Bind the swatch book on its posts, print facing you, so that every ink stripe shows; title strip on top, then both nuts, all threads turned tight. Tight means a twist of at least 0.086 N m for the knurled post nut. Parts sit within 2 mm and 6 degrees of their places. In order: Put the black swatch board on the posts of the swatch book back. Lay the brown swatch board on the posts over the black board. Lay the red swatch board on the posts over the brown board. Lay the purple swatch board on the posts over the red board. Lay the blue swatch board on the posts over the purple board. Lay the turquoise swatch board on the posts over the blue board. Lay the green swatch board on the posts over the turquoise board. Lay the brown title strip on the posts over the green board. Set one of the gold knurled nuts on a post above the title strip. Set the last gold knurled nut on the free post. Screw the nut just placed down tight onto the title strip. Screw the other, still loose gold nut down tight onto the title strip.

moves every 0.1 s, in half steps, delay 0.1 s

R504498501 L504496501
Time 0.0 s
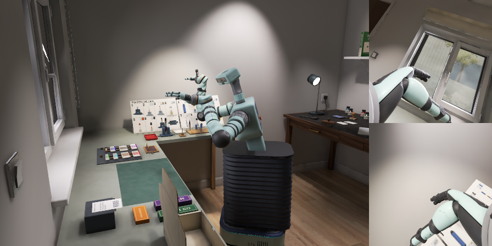C514 R510549847411505546546507588081t513490603i518589604m503590605e537617789 L483557646415511551551540576080t513510603i518411604m503411605e547602582

R506488500e507496506 L506488500
R509470498499500502500e516480515 L509470498499500502500e496488505
R511454499e526466518 L511454499e483490516
R508450500e531460515 L508450500e474496526
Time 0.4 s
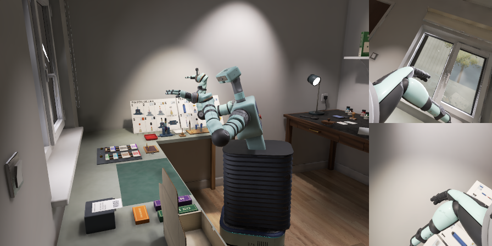C514 R511543847412505546547507588081t513490603i518589604m503590605e540612792 L484551646415511551551540576080t513510603i518411604m503411605e546600583

R502456501e532462511 L504454501e471504535
R497470503e535472510 L497468503e471518544
R494488505e526488510 L493486504e466538553
R495500503501500498500e512502508 L494498505501500498500e470540546
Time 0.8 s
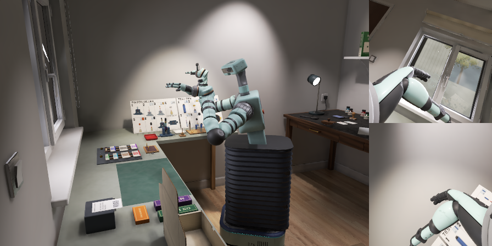C514 R511536847412505546547507588081t513490603i518589604m503590605e546606794 L484544646415511551551540576080t513510603i518411604m503411605e539604592

Le481522522
R502496501
hold
R506494500 L507494498
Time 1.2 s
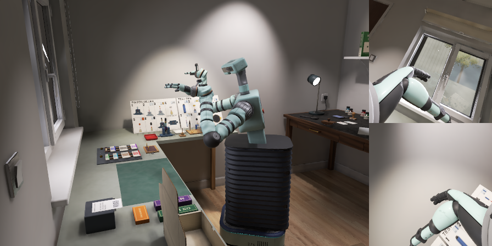C514 R510537847412506546547507588081t513490603i518589604m503590605e547606795 L483545646415512551552539576080t513510603i518411604m503411605e537607595

L505498497
L499510489503498497500
L491530474509494490500
L487556452515490484500
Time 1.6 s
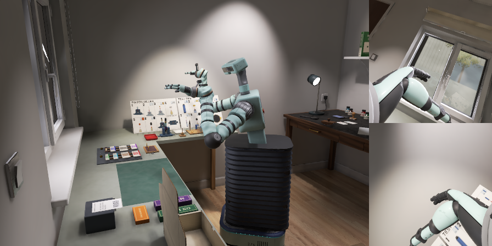C514 R510537847412505546547507588081t513490603i518589604m503590605e547606795 L482547644415512551551537578080t513510603i518411604m503411605e538608595

L487584430519484476500
L492610404523476469500
L505634381527468464500
L528658358530460461500
